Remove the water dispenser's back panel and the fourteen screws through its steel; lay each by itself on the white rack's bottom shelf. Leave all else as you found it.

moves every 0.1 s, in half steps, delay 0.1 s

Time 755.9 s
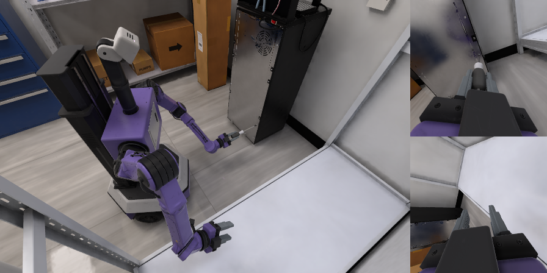C549 R520717310579550536483574435047e465611320 L550766485586500551546545423029e448720501

L506498505370500424500e497504498
L506498505368500423500e497504498
L506498505368500423500e498502499
L506498505367500421500e498502499
L506498505367500421500e498502499
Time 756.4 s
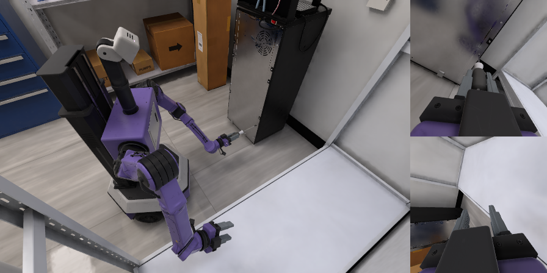C549 R520717310579550536483574435047e465612320 L550766485586500551544450426029e447721501

L506498505367500421500
L506498505367500421500
L506498505367500421500e501500498
L506498505368500423500e498502499
L506496505368500423500e497502498
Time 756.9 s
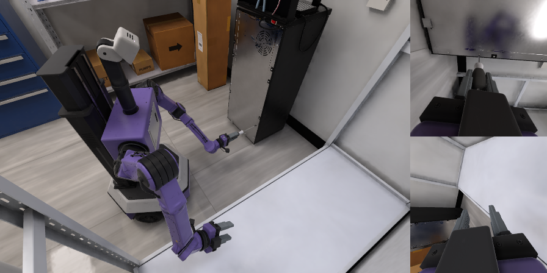C549 R520717310579550536483574435047e465612320 L550766485586500551501400499029e447721501

L506496505368500423500e500500497
L506496505367500421500e500500497
L506498505367500421500e501500498
L506498505367500421500e501500498
L506498505367500421500e502500497
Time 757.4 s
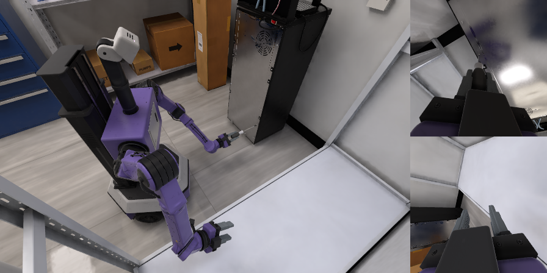C549 R520717310579550536483574435047e465611320 L549766485586500551457447573029e446722501

L506498505367500421500e502500497
L506498505367498421500e502500497
L506496505368498423500e501500498
L506496505368500423500e501500498
L505496504375500427500e501500498
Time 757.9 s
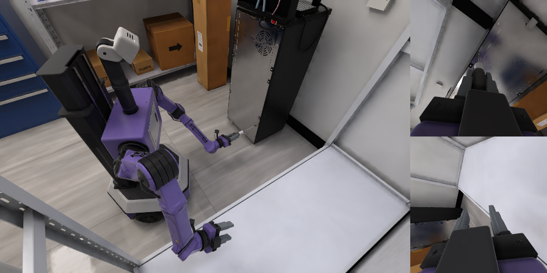C549 R520717310579550536483574435047e465612320 L549766485586500551455546577029e446722500

L502498501413500450500
L498498499460500476500
L497498498502500501500
L498498499530500517500
L498498499560500533500
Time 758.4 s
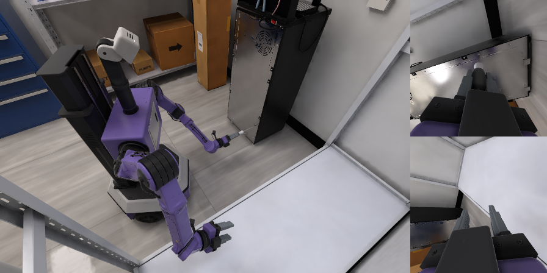C549 R520717310579550536483574435047e465611320 L549766485586500551475588541029e445722501

L500498500587500550500e498502499
L500498500606500562500
L500498500617500567500
L500500500619500568500e501500498
L502500501620500569500
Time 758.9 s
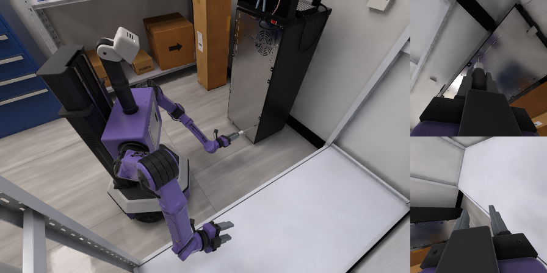C549 R520717310579550536483574435047e465611320 L549766484586501551455548575029e445722501

L500500500620500569500e498502499
L500498500622500570500
L500498503622500570500
L499498502622500570500e502500501
L500500500620500569500
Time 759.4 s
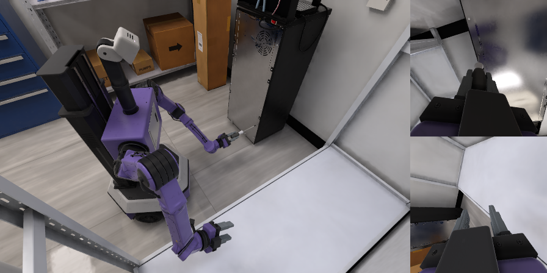C549 R520717310579550536483574435047e465612320 L549766484586501551457448574029e446722501

L500500500620500569500e500500497
L500500500620500569500
L500498503620500569500e500500500
L499498502622500570500
L499498502622500570500
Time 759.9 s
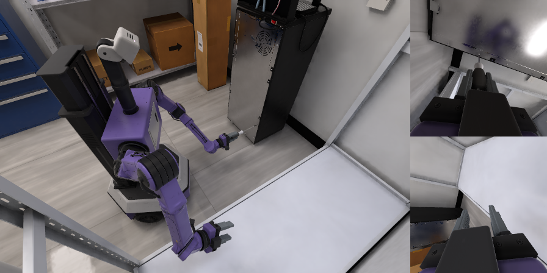C549 R520717310579550536483574435047e465612320 L549766484586501551492401514029e446721501

L502498501622500570500e501500498
L502498501620500569500
L500498500620500569500
L500500500620500569500e501498498
L500500500622500570500
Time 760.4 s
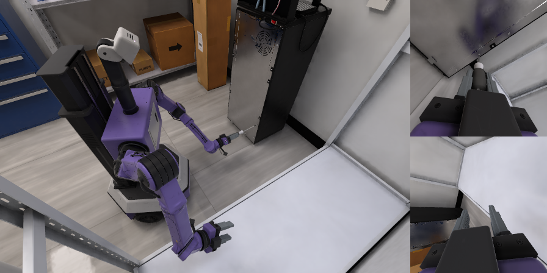C549 R520717310579550536483574435047e465612320 L549766484586501551540437433029e446721501

L502498501622500570500
L500498500622500570500e501500498
L500498503617500567500
L503500502596500555500
L506500505568500539500
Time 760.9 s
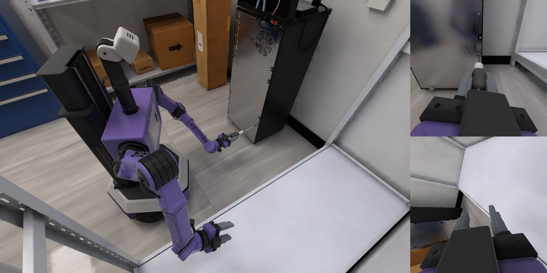C549 R520717310579550536483574435047e465612320 L549766484586501551549528417029e447721502

L505498504541500522500
hold
hold
hold
hold
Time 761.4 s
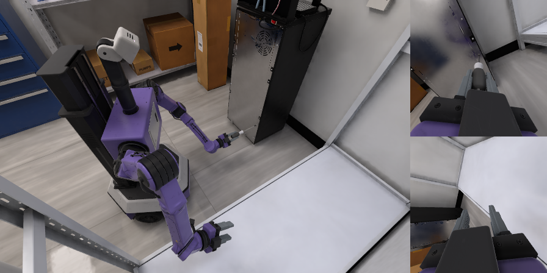C549 R520717310579550536483574435047e465612320 L549766485586500551541560431029e448720502

hold
L505498504460500476500e498504496
L506498505421498453500
L506498505387498434500
L506498505374498424500e500502497
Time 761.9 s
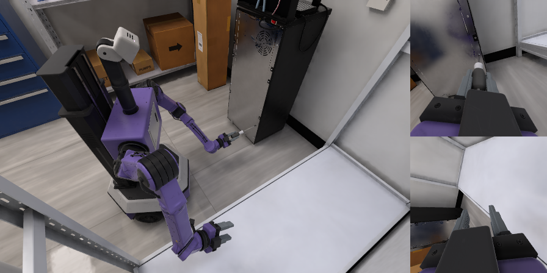C549 R520717310579550536483574435047e465611320 L549766484586500551547537420029e447721501

L505498506370500424500e497502500
L505498506368500423500e497504498
L505498506368500423500e497502498
L506498505367498421500e500502497
L506498505367498421500e501500498
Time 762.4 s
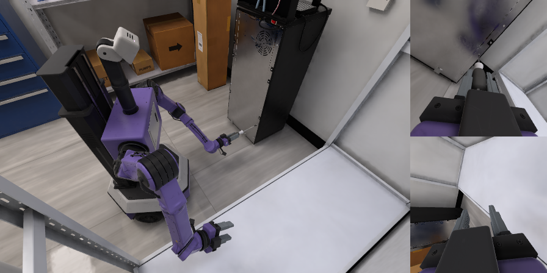C549 R520717310579550536483574435047e465611320 L549766485586501551542441430029e446721501

L506498505367498421500e501500498
L506498505367500421500e501500498
L506498505368500423500e500500497
L506498505368500423500e500500497
L506498505368500423500e501500498
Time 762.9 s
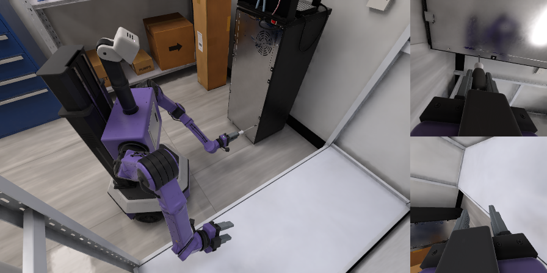C549 R520717310579550536483574435047e465611320 L549766484586501551496400508029e446721501

L506498505367500421500e501500498
L506498505367500421500e501500498
L506498505367498421500e501500498
L506498505367498421500e501500498
L506498505367500421500e501500498
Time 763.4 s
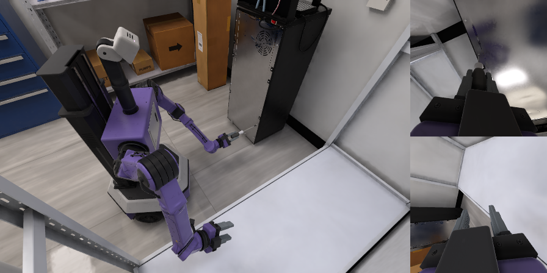C549 R520717310579550536483574435047e465611320 L549766484586500551455456578029e445722501

L506498505367500421500e501500498
L506498505368500423500e501500498
L506496505368500423500e501500498
L506496505367500421500e503500500
L506496505375500427500e503500500
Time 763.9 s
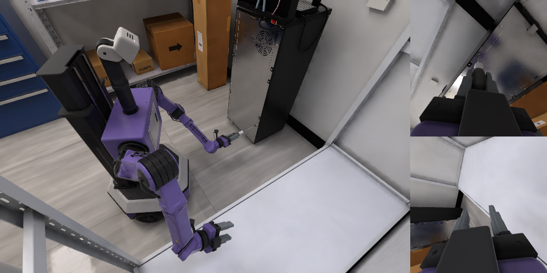C549 R520717310579550536483574435047e465612320 L549766484586500551457554572029e445722500

L502498501414500448500
L497498500460500476500
L496498499503500500500
L498498499530500517500
L498498499560500533500
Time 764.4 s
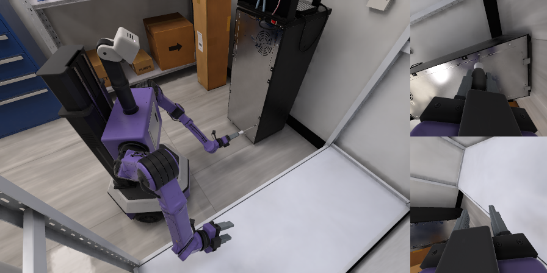C549 R520717310579550536483574435047e465611320 L549766484586500551474586544029e445722501

L500498500587500550500e500502497
L500498500606500562500
L500498500617500567500
L500500500620500569500e501500498
L502500501621500568500
